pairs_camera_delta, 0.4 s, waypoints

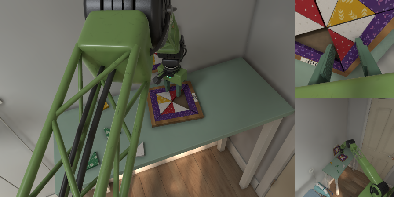R 112 -26 1012, 12 67 73, -79 -39 48, 45. Base. Camera 759, -12 -67 -74

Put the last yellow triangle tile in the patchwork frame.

position x=-29 y=-16 z=-22 rotation rx=+0.2 ry=-0.2 rz=-0.6 grip=+7 | base forward=+0 left=+0 turn_left=+0.0
